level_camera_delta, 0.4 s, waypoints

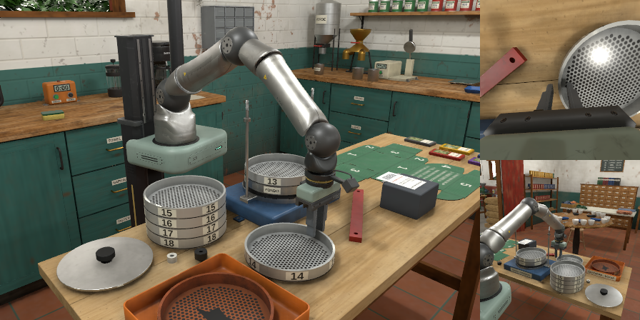R 182 476 844, 0 100 1, -73 0 -68, 26. Base. Camera 512, 0 34 94, 100 0 0

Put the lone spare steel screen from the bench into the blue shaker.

R500510500500500500474 B500499500
